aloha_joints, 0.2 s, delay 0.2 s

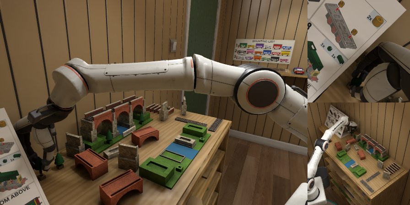R joints -47 52 43 -25 55 3, 652 624 63, 2 2 -100, 82 57 3, 19, tips 21 44 176, 33 84 178, 9 85 177, -14 59 81, -31 59 73. Torso joints 423. Base. Camera 72 667 417, 74 -59 -32, -62 -79 2
[-0.822, 0.912, 0.746, -0.442, 0.966, 0.044, 0.14, 0.021, 0.044, 0.176, 0.033, 0.084, 0.178, 0.009, 0.085, 0.177, -0.014, 0.059, 0.081, -0.031, 0.059, 0.073, 0.423, 0.000, 0.000, 0.000]

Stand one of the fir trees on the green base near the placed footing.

[-0.810, 0.849, 0.695, -0.457, 1.100, -0.038, 0.03, 0.022, 0.053, 0.175, 0.032, 0.079, 0.177, 0.009, 0.083, 0.176, -0.014, 0.062, 0.079, -0.030, 0.059, 0.073, 0.423, 0.000, 0.000, 0.000]
